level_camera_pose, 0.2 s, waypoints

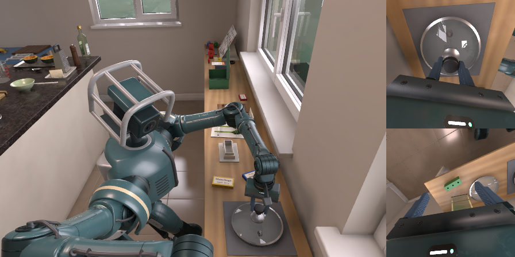R -16 581 216, 0 100 0, 22 0 98, 110. L 210 760 632, -1 100 0, -95 -1 32, 36. Base. Camera 859, -2 54 84, 100 4 0
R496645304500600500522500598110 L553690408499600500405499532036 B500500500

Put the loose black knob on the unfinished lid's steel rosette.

L553691408499600500405499532024
